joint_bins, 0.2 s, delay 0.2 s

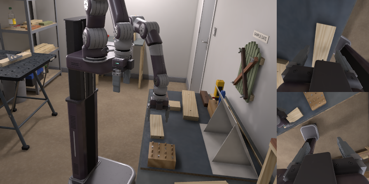R joints 39 7 17 122 0 34 -39, 292 -378 1191, 0 0 -100, 0 -100 0, 94. L joints -44 73 7 71 0 29 -28, 406 -140 926, 0 0 -100, -95 -32 0, 88. Torso joints 909. Base. Camera 654 -1229 1572, -29 87 -41, 94 34 6

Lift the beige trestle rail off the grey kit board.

128 128 128 128 128 128 128 255 128 137 127 120 128 128 128 239 128 128 128 128
